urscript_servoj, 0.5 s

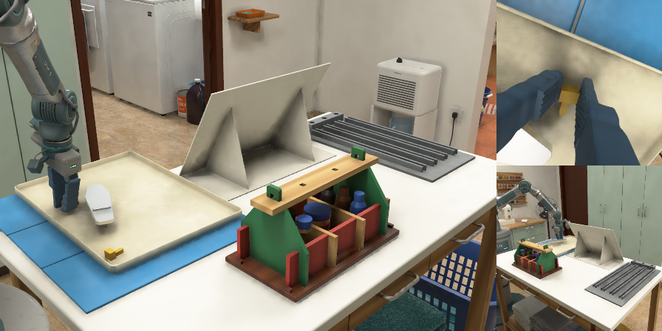R joints -47 54 87 10 34 36, 455 483 884, -1 13 -99, -4 99 13, 20. Torso joints 264. Base. Camera -81 -671 1513, 65 64 -41, 70 -71 -1
servoj([-0.8118, 0.9353, 1.5272, 0.1760, 0.5925, 0.6294])
rq_move(199)
set_torso([0.264])
set_base([0.000, 0.000, 0.0000])

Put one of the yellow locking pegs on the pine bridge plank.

servoj([-0.8027, 0.8719, 1.5527, 0.1682, 0.6303, 0.6305])
rq_move(254)
